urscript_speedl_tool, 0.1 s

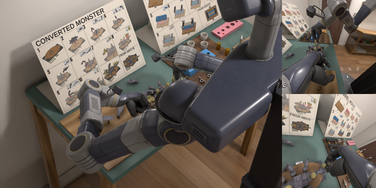R 157 1272 1279, -1 100 1, 8 -1 100, 0, tips 14 40 123, 23 53 124, 4 57 125, -10 42 56, -22 42 51. L 37 1266 1062, 58 70 -41, -57 0 -82, 13, tips 15 -27 125, 15 -67 126, 7 -44 74, -10 -40 66, -21 -39 60. Base. Camera 1345, 1 73 68, 100 -1 0

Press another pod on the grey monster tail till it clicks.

speedl(in_tool([0.000, 0.000, -0.029, 0.00, 0.00, 0.00]), a=5) # right
rq_move(255) # right
set_thumb([0.000, 0.000, 0.000]) # right
set_index([0.000, 0.000, 0.000]) # right
set_middle([0.000, 0.000, 0.000]) # right
set_ring([0.000, 0.000, 0.000]) # right
set_little([0.000, 0.000, 0.000]) # right
speedl(in_tool([0.000, 0.000, 0.000, 0.00, 0.00, 0.00]), a=5) # left
rq_move(219) # left
set_thumb([0.000, 0.000, 0.000]) # left
set_index([0.000, 0.000, 0.000]) # left
set_middle([0.000, 0.000, 0.000]) # left
set_ring([0.000, 0.000, 0.000]) # left
set_little([0.000, 0.000, 0.000]) # left
set_base([0.000, 0.000, 0.00])
